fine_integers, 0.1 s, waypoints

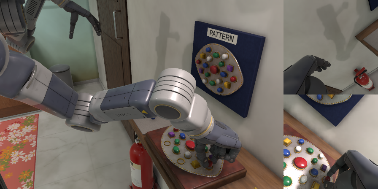R 497 -325 51, 0 0 -100, 100 0 0, 2, tips 15 34 124, 16 58 126, 6 44 65, -10 42 58, -21 41 52. L 334 341 232, 0 0 -100, -100 0 0, 96, tips 15 12 123, 21 -106 124, 4 -106 125, -13 -107 122, -28 -104 102. Base. Camera 227 -611 424, 31 83 -47, 93 -37 -4
49685,-32528,5058,22143,22229,11,203,1477,3394,12424,1576,5785,12574,645,4410,6496,-974,4176,5772,-2131,4124,5241,33366,34102,23173,-22209,22207,54,9600,1503,1200,12308,2111,-10566,12423,400,-10620,12530,-1254,-10691,12154,-2815,-10437,10222,0,0,0

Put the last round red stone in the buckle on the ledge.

49715,-32499,4551,22142,22237,8,0,1684,4093,12225,1680,5092,12345,637,4402,6473,-999,4117,5811,-2097,4126,5229,33379,34117,23165,-22207,22208,33,9600,1503,1200,12308,2110,-10566,12423,400,-10620,12530,-1254,-10691,12154,-2815,-10437,10222,8,-21,-1
